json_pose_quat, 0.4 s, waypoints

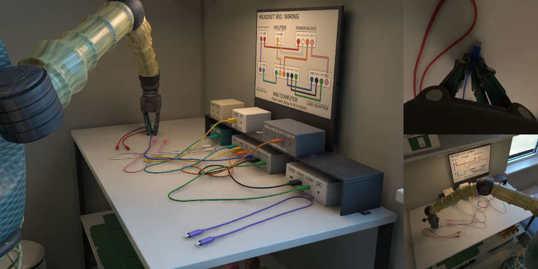R 966 4 20, 9 3 -100, 34 -94 0, 15. Camera -560 -874 464, 89 38 -26, 39 -92 -1
{"arm": {"position": [0.966, 0.004, 0.020], "rotation": [0.007, -0.984, -0.175, -0.045], "gripper": 0.015}}

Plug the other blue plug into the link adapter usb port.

{"arm": {"position": [0.917, 0.002, 0.151], "rotation": [0.004, -0.995, -0.097, -0.038], "gripper": 0.000}}
